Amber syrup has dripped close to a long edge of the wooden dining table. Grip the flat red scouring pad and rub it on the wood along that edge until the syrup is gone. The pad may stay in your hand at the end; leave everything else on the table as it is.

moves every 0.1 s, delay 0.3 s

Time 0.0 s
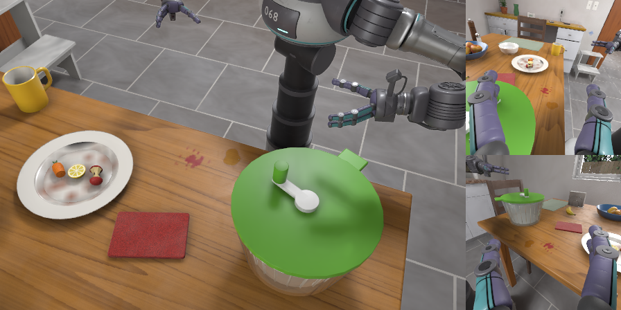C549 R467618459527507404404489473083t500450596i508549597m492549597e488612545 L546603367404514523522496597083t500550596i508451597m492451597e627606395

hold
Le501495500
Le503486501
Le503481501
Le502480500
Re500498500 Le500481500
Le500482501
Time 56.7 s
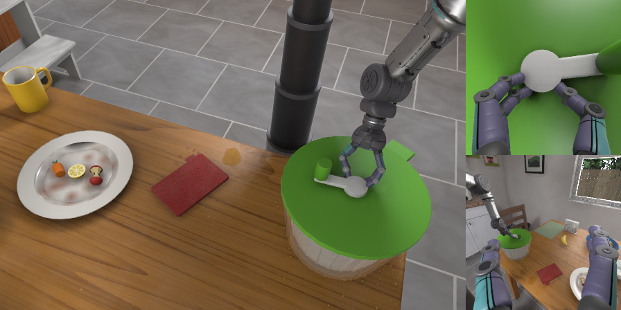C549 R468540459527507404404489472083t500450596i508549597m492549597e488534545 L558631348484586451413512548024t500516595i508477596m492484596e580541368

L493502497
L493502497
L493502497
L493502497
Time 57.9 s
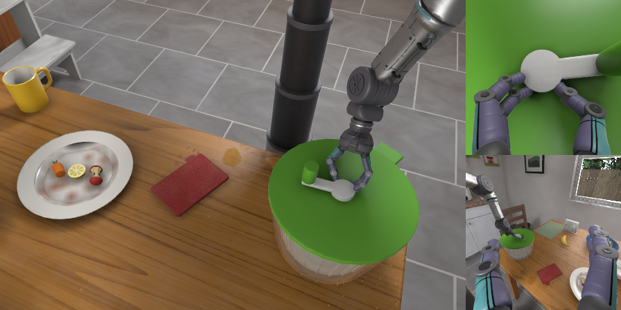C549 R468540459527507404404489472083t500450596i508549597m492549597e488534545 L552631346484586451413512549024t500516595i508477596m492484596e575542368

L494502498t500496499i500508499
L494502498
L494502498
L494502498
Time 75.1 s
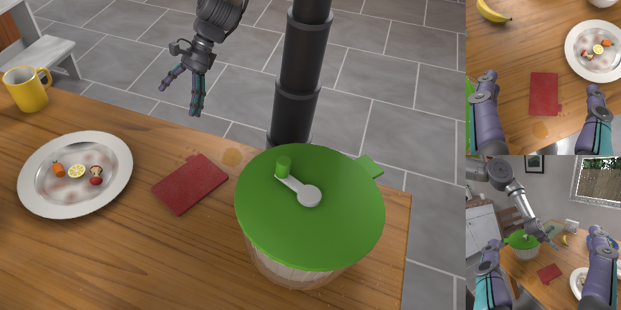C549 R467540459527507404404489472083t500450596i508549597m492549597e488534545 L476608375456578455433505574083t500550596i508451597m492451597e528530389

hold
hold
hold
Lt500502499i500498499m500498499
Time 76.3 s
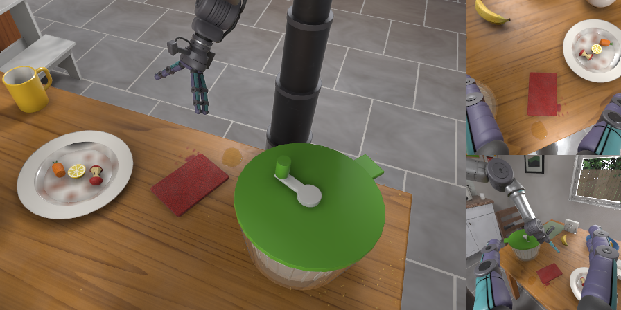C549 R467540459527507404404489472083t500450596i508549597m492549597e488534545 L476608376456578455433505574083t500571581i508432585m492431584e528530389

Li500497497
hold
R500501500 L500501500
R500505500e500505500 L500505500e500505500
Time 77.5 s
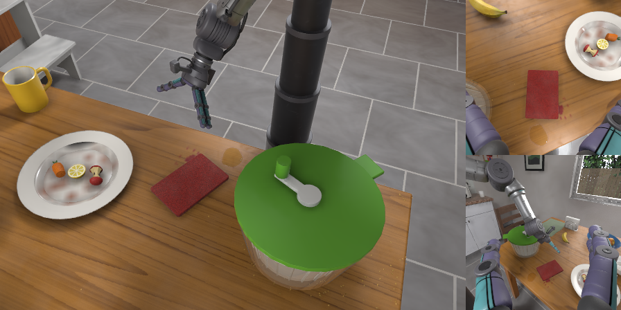C549 R468551459527507404404489472083t500450596i508549597m492549597e488543545 L476619376456578455433505574083t500573578i508427580m492427580e527539390

R500522500e500523500 L501523500e500523500
R500522500e500523500 L500522500e500522500
R500522500e500522500 L500521500e500521500
R501522500e500521500 L500521500e500521500
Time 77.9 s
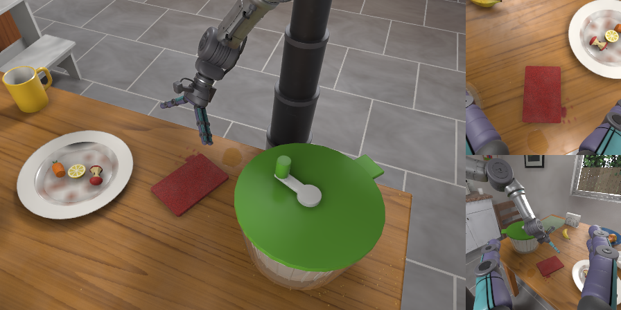C549 R467562459527507404404489472083t500450596i508549597m492549597e488553545 L476630376456578455433505574083t500573578i508427580m492427580e527550390

R501521500e500522500 L500522500e500522500
R500521500e500523500 L500522500e500522499
R500521500e500523500 L500521500e500521499
R500522500e500523500 L500522500e500522499
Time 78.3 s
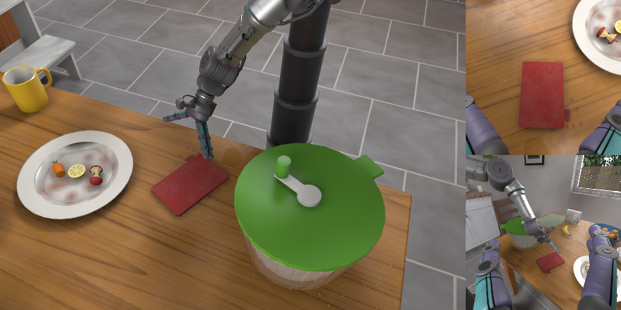C549 R468572459527507404404489472083t500450596i508549597m492549597e488563545 L476639376456578455433505574083t500573578i508427580m492427580e527560390

R500523500e500523500 L500523500e500523500
R500523500e500522500 L500522500e500522500
R501522500e500522500 L500522500e500522500
R501522500e500522500 L501521500e500522499
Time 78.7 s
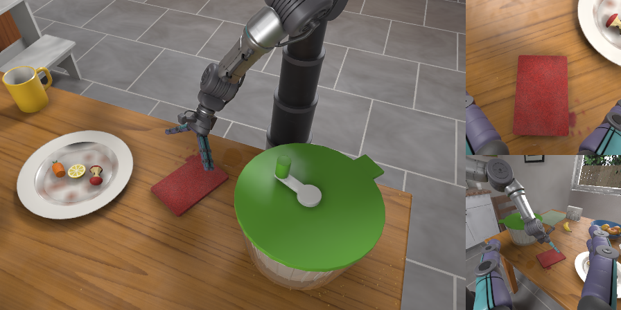C549 R467583459527507404404489472083t500450596i508549597m492549597e488575545 L476651376456578455433505574083t500573578i508427580m492427580e527573390

R500522500e500523500 L501522500e500522499
R500520500e500522500 L500520500e500520499
R500516500e500522500 L500516500e500516498
R500511500e500516500 L500511500
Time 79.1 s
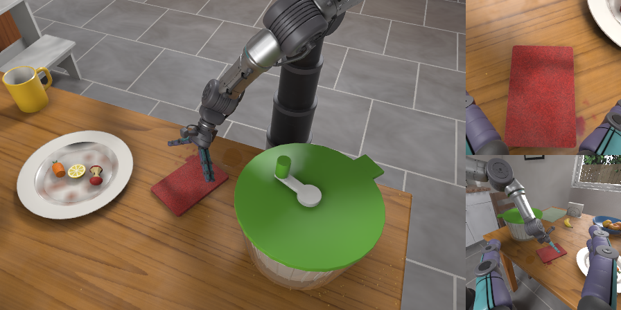C549 R468591459527507404404489472083t500450596i508549597m492549597e488583545 L476659376456578455433505574083t500573578i508427580m492427580e528580390

R500506500 L500506500
R501502500 L500502500
hold
hold
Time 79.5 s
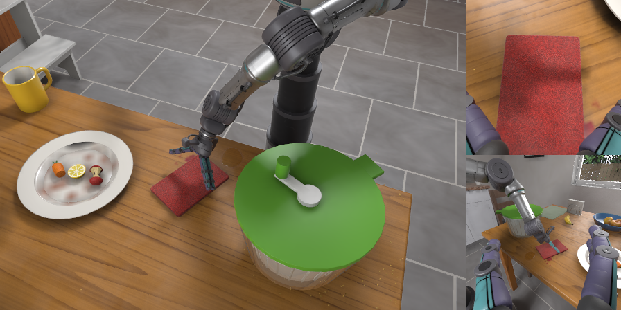C549 R467597459527507404404489472083t500450596i508549597m492549597e488592545 L476665376456578455433505574083t500573578i508427580m492427580e527587389

hold
hold
hold
hold
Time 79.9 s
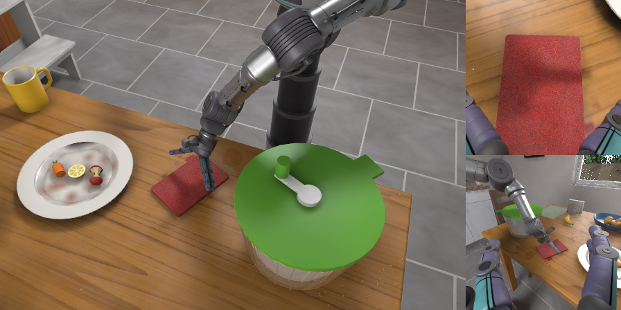C549 R467598459527507404404489472083t500450596i508549597m492549597e488592545 L476665376456578455433505574083t500573578i508427580m492427580e527587390

hold
hold
hold
hold
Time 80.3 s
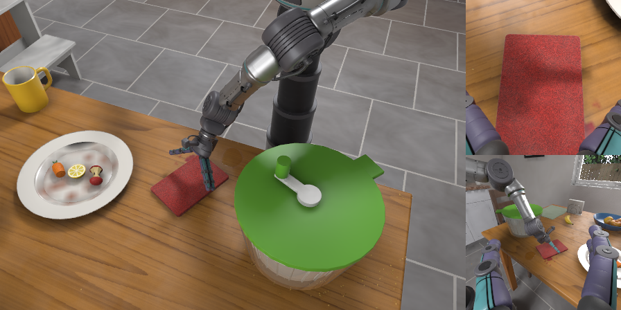C549 R467598459527507404404489472083t500450596i508549597m492549597e488592545 L476665376456578455433505574083t500573578i508427580m492427580e527587390

hold
hold
hold
hold
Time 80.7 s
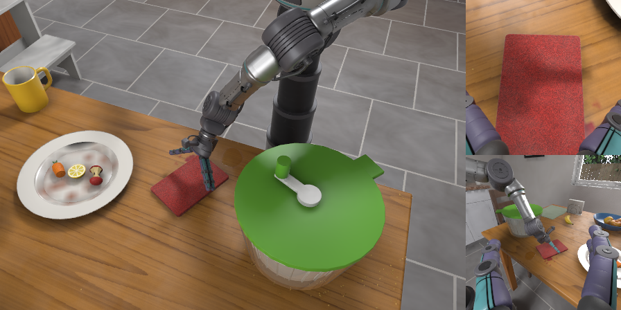C549 R467598459527507404404489472083t500450596i508549597m492549597e488592545 L476665376456578455433505574083t500573578i508427580m492427580e527587390

L500501500t500498503i500502503m500503503
L500503500t500495504i500505504m500505504
L501504500t500496504m500505504
L501505499t500499501i500500501m500501501
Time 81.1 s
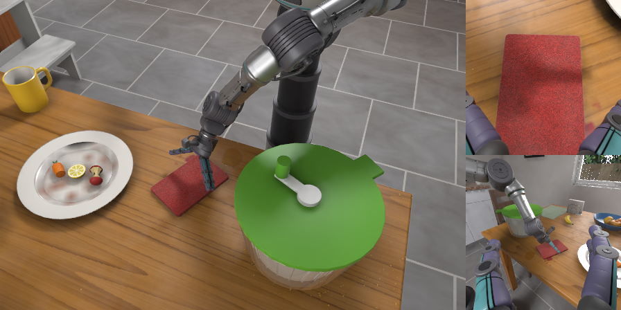C549 R467598459527507404404489472083t500450596i508549597m492549597e488592545 L476666376456578455433505574083t500573578i508427580m492427580e527587390

L500505499t500499502i500499500m500499500
L500505499500501501500i500499499
L500505499
L500505499t500499500
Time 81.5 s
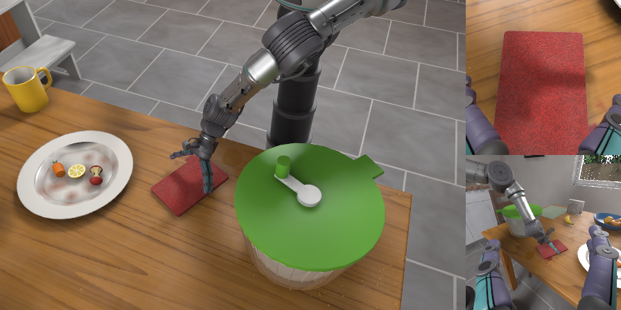C549 R467598459527507404404489472083t500450596i508549597m492549597e488592545 L476667375456578455433505574083t500570582i508432584m492432585e528589390

L500505500m500501500
L500505500
L500505500
L501506500
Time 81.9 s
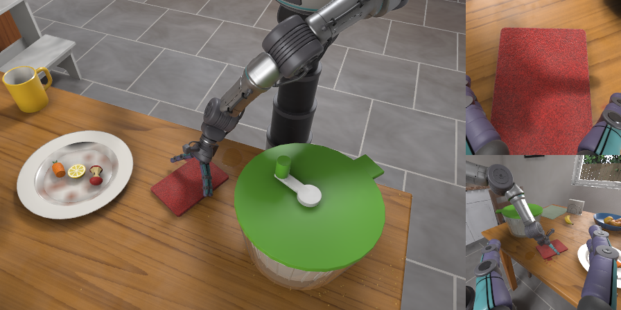C549 R467598459527507404404489472083t500450596i508549597m492549597e488592545 L476670375455577455434505575083t500568584i508433585m492432585e528591390

L501506500
L500505500
L500505500
L500506500
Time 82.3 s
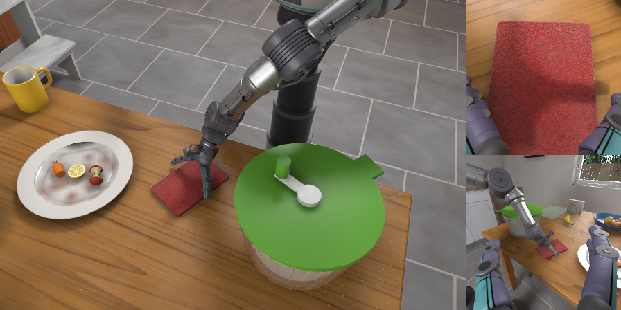C549 R467598459527507404404489472083t500450596i508549597m492549597e488592545 L476672375455577455434505575083t500568583i508434586m492435588e528594391

L500505500
L500505500m500499498
L500500500t500500501m500499498
L501499500m500499497
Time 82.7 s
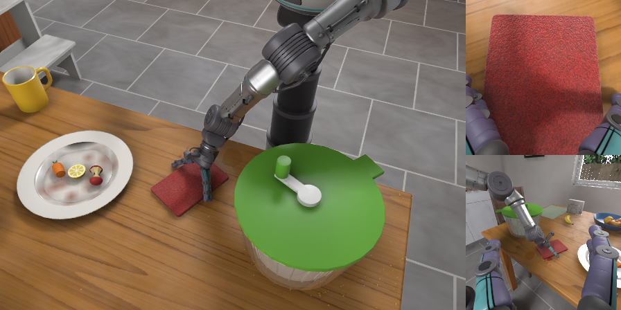C549 R468598459527507404404489472083t500450596i508549597m492549597e488592545 L476674375455577455434505575083t500568583i508434586m492434587e528596393

Lt500499502m500499497
Lm500498496
Lt500498501m500498495
Lm500498495
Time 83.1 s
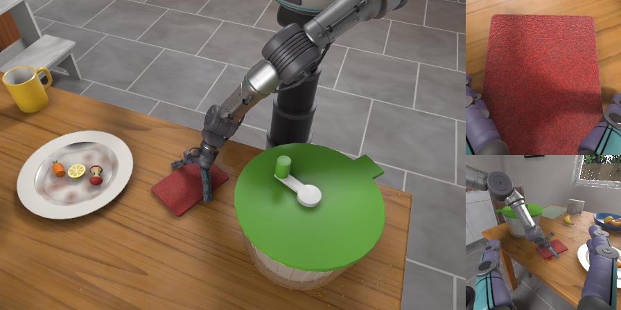C549 R467598459527507404404489472083t500450596i508549597m492549597e488592545 L476674375455577455434505575083t500569583i508434586m492434586e528597393

Lt500502497i500502501m500493492
L500499500t500499501i500505504m500498498
Lt500496504i500508506m500503502
L500498500t500492507i500510507m500508505
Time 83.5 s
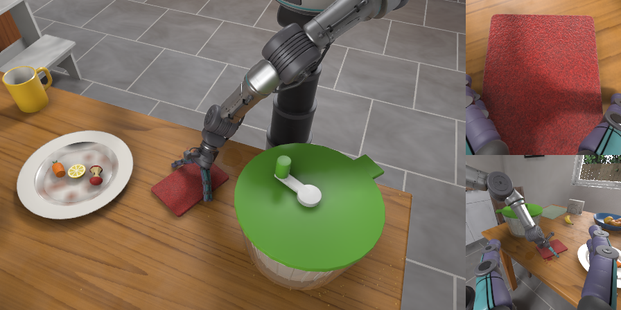C549 R467598459527507404404489472083t500450596i508549597m492549597e488592545 L476674375455577455434505575083t500569583i508434586m492432585e528597393

L500498500t500489508i500511507m500506504
L500498500t500490507i500506503
L500498500t500490507i500505503m500494495
Lt500499500m500491491
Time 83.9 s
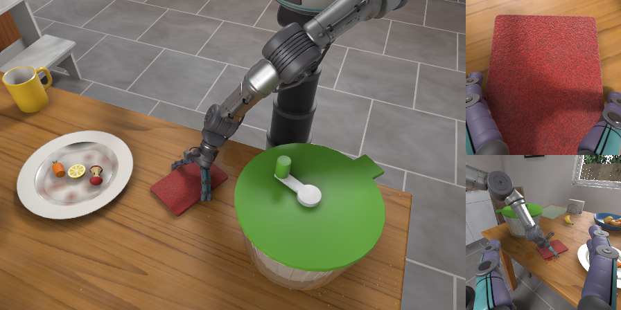C549 R468598459527507404404489472083t500450596i508549597m492549597e488592545 L476674375455577455434505575083t500565586i508442592m492436589e528596392

L500499499t500494503i500508504m500495496
L501499499t500488506i500514505m500503502
L501499500t500487507i500514505m500506504
Lt500488506i500512504
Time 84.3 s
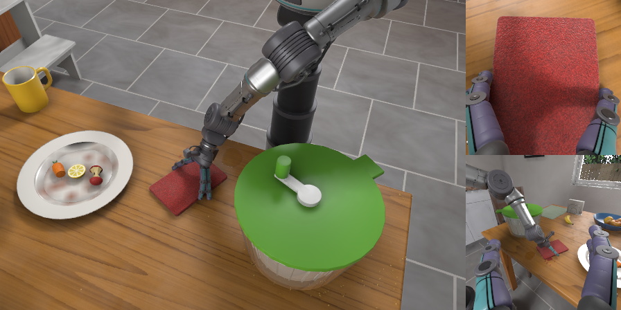C549 R467598459527507404404489472083t500450596i508549597m492549597e488592545 L476673375455577455434504575083t500560590i508447595m492434586e528595392

L500500500t500487505i500510502m500506503
L500500499500500499500t500487505i500510501m500505503
Lt500485505i500511499m500507503
Lt500485505m500507503
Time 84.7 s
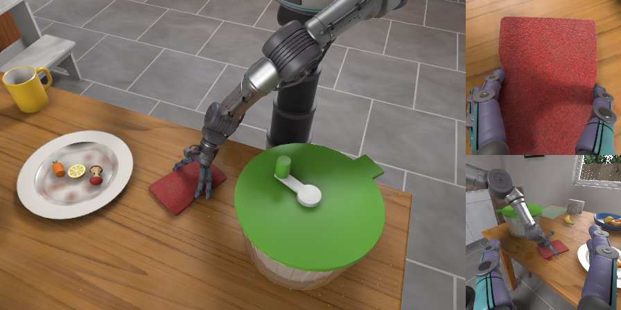C549 R468598459527507404404489472083t500450596i508549597m492549597e488592545 L476672375455577455434504575083t500554593i508458599m492439590e528595392

Lt500488504i500506499m500504501
L501502499t500490504i500505499m500502501
Lt500491502i500506499m500502501
Li500505499m500501501
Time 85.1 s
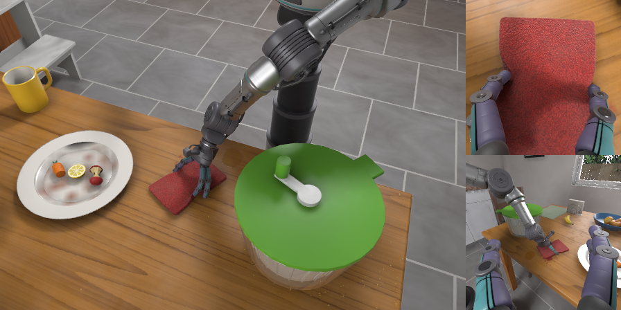C549 R468598459527507404404489472083t500450596i508549597m492549597e488592545 L476672375455577456434504575083t500550596i508463598m492447594e528594391

Lt500493502i500504500m500500501
L501497500499499499500t500492501
L503490501499498499500
L508480508500496500500t500495501
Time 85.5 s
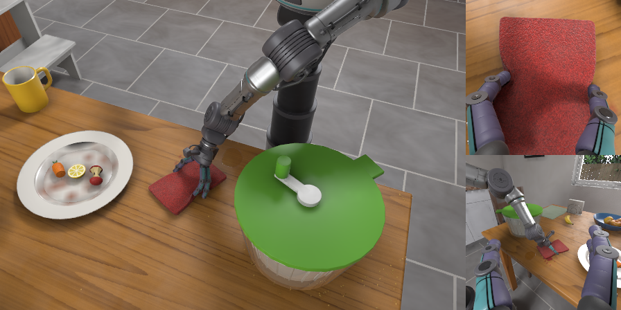C549 R468598459527507404404489472083t500450596i508549597m492549597e488592545 L476672375455577456434504575083t500550595i508463597m492448595e528594391

L514474515500495500500i500504500
L522476523500494500500
L529483530500493499500t500502500i500493500m500507502
L532492534500493499500t500506499i500486500m500504501
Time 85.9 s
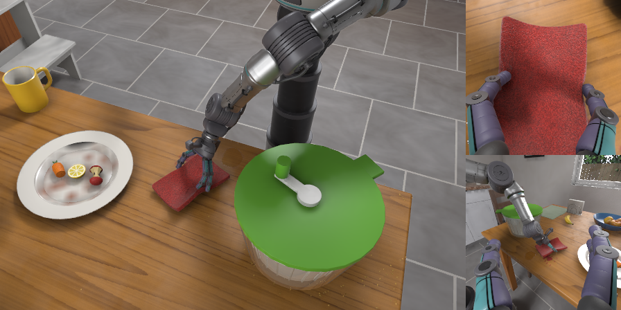C549 R467598459527507404404489472083t500450596i508549597m492549597e488592545 L478666378457578454431504572077t500544596i508464597m492447595e528589390

L528499529500494500500t500509498i500485499m500499500
L515501515
L504501504i500494498m500497499
hold
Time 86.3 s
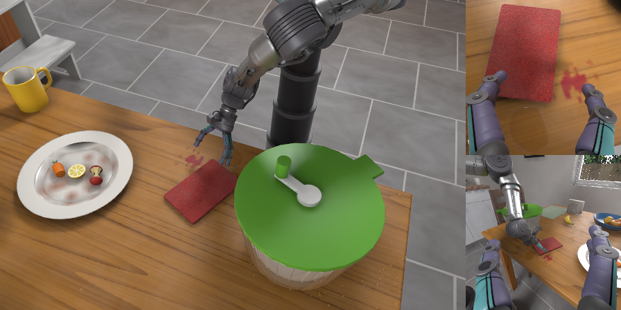C549 R468598459527507404404489472083t500450596i508549597m492549597e488592545 L490660390462578450424505565081t500547596i508457597m492452596e527581388

L500500500
hold
hold
hold
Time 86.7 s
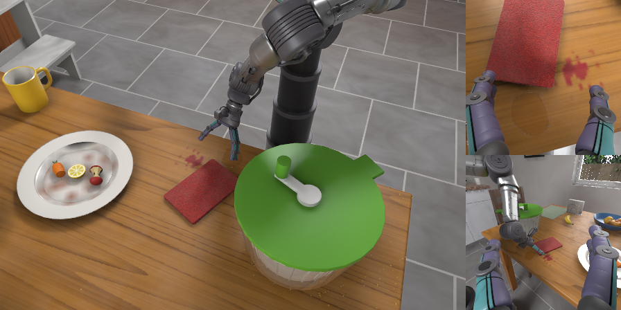C549 R467598459527507404404489472083t500450596i508549597m492549597e488592545 L492661393463578449423505564083t500553595i508449595m492448595e527582389

hold
hold
hold
hold
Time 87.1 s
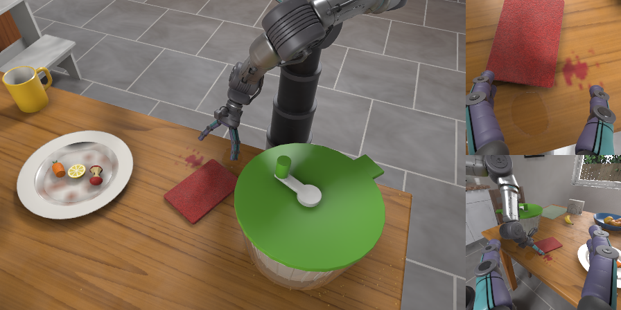C549 R467598459527507404404489472083t500450596i508549597m492549597e488592545 L492661393463578449423505564083t500553595i508448595m492448595e527582389

hold
hold
hold
hold
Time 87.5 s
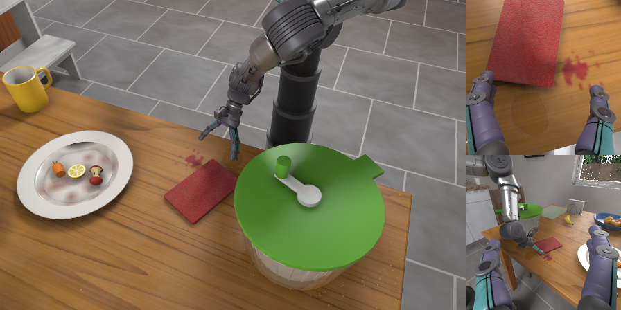C549 R467598459527507404404489472083t500450596i508549597m492549597e488592545 L492661393463578449423505564083t500553595i508448595m492448595e527582389

hold
hold
hold
hold
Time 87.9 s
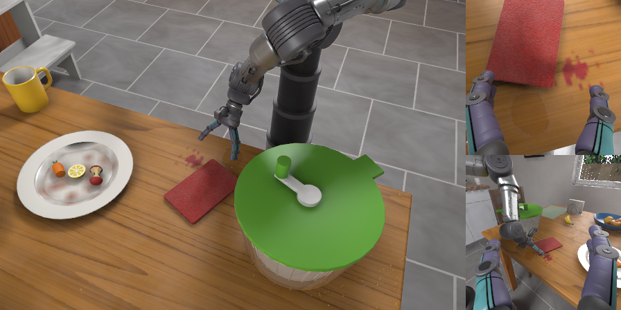C549 R467598459527507404404489472083t500450596i508549597m492549597e488592545 L492661393463578449423505564083t500553595i508448595m492448595e527582389

hold
hold
L499499495
L496500489501501500500t500503498i500496498m500496498
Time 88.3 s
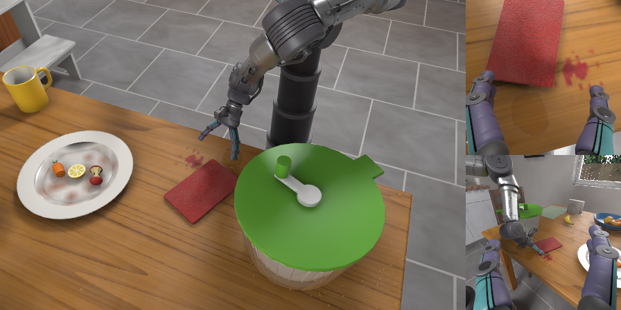C549 R467598459527507404404489472083t500450596i508549597m492549597e488592545 L492661393463578449423505564083t500553595i508448595m492448595e527582389

L492501479501502499500t500507496i500493496m500493496
L488501470502502498500t500510493i500490493m500490493
L487503467502503498500t500511492i500488492m500489492
L487506467502503498500t500510492i500490493m500490493
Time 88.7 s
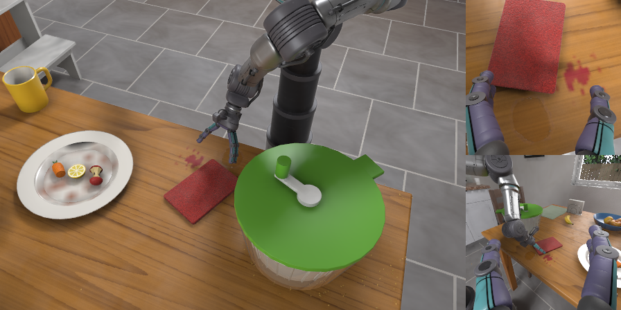C549 R467598459527507404404489472083t500450596i508549597m492549597e488592545 L491661389462578450424504564083t500554594i508447594m492447594e528581388

L489510472502503499500t500506495i500493495
L492512478502503499500
L496512487t500501499
L498509495
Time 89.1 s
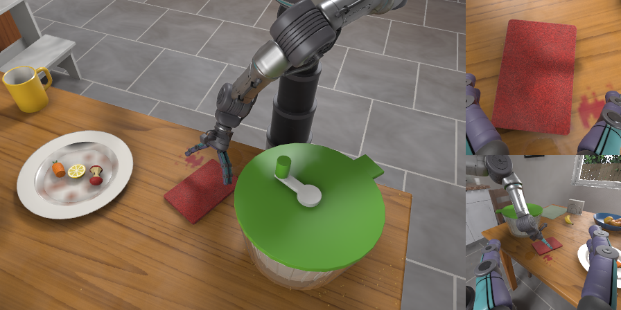C549 R467598459527507404404489472083t500450596i508549597m492549597e488592545 L485664374463581455427504568083t500567585i508434586m492434586e531583385

L499505499
hold
hold
hold
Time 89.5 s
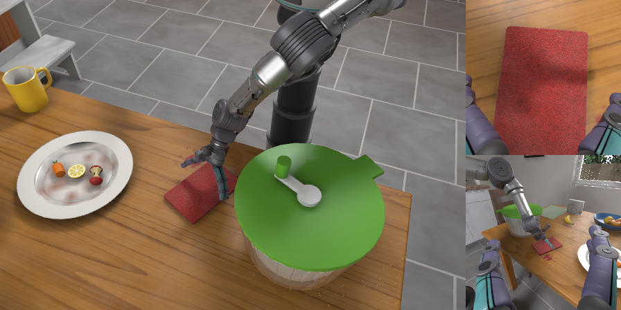C549 R467598459527507404404489472083t500450596i508549597m492549597e488592545 L484668371463582456428504569083t500567584i508434586m492433585e531586385

hold
hold
hold
hold
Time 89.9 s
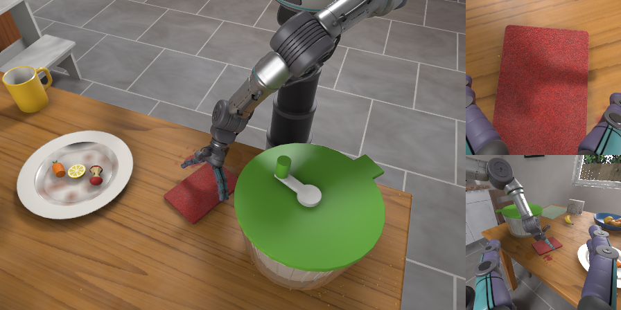C549 R467598459527507404404489472083t500450596i508549597m492549597e488592545 L484668371463582456428504569083t500568584i508434586m492433585e531587385

hold
hold
hold
hold
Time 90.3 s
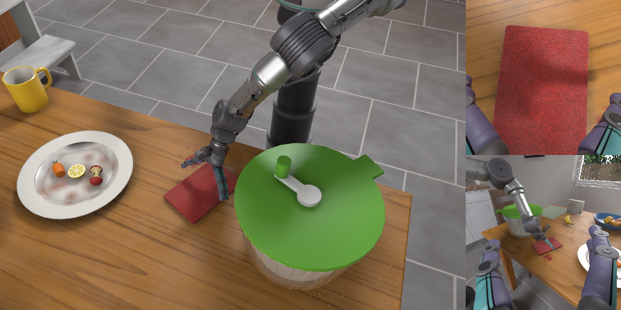C549 R467598459527507404404489472083t500450596i508549597m492549597e488592545 L484668371463582456428504569083t500568584i508434586m492433585e531587385

hold
hold
hold
hold
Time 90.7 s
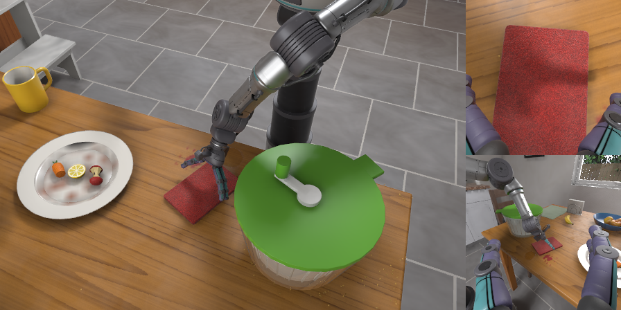C549 R467598459527507404404489472083t500450596i508549597m492549597e488592545 L484668371463582456428504569083t500568584i508434586m492433585e531587385

hold
hold
L500501500
L500503499
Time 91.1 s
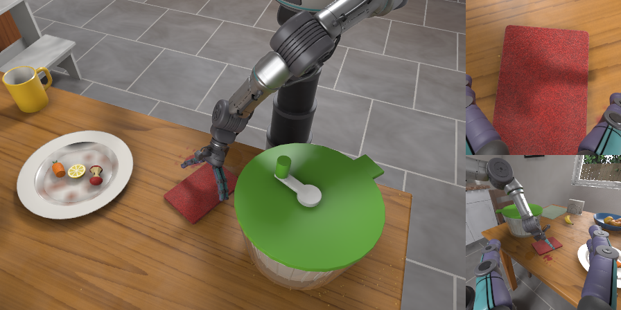C549 R467598459527507404404489472083t500450596i508549597m492549597e488592545 L484668371463582456428504569083t500568584i508434586m492433585e531587385

L500504499500501499500
L501504500
L501505500
L500505500
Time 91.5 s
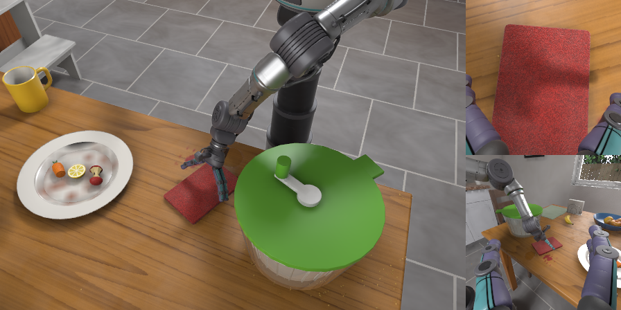C549 R467598459527507404404489472083t500450596i508549597m492549597e488592545 L484669370463582456428504569083t500568584i508434586m492433585e531587385

L500505500
L500505500
L500505500
L500505500
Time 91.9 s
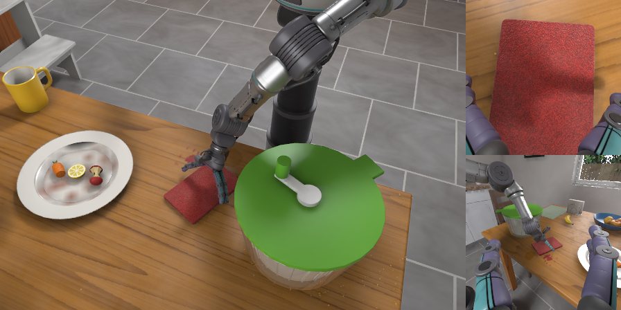C549 R467598459527507404404489472083t500450596i508549597m492549597e488592545 L484671370463582456429505570083t500568584i508434586m492433585e531589386

L500505500
L500506501
L500505500
L500505500
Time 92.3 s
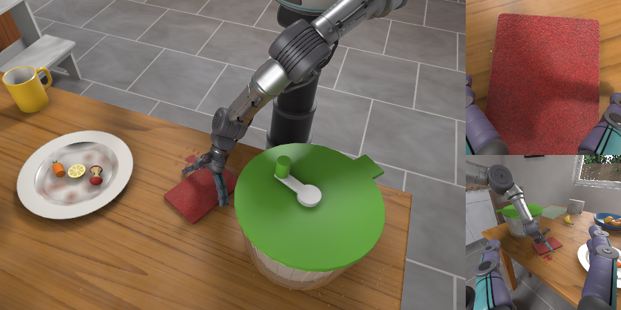C549 R467598459527507404404489472083t500450596i508549597m492549597e488592545 L484673370463582456428505570083t500568584i508434586m492433585e531591387

L501506500
L500499500
hold
L500500500
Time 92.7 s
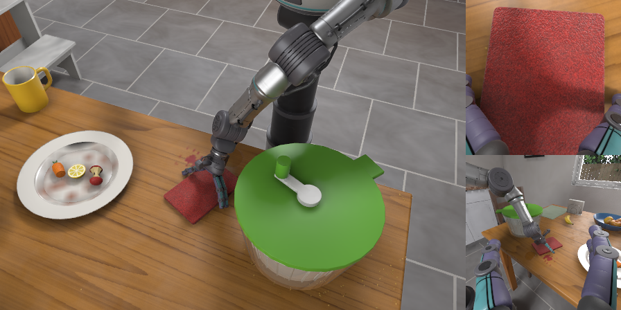C549 R468598459527507404404489472083t500450596i508549597m492549597e488592545 L484675370463582456428504570083t500569582i508434586m492432585e531594388

Lt500498501
hold
Lt500498502
L501500500t500497503i500502501m500502501
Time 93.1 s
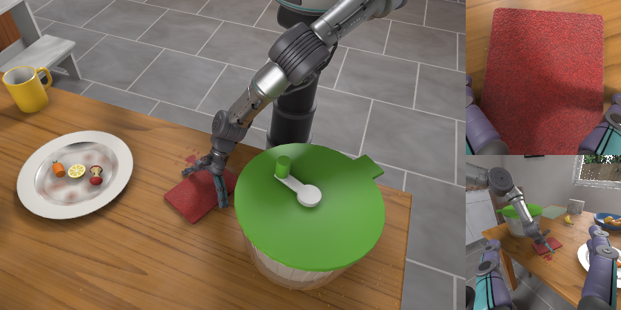C549 R468598459527507404404489472083t500450596i508549597m492549597e488592545 L484675370463582456428505570083t500569583i508434586m492432585e531593387

L501499500t500494505i500505504m500505504
Lt500491507i500509506m500508506
L500498500t500488509i500511507m500510507
Li500510506m500511507
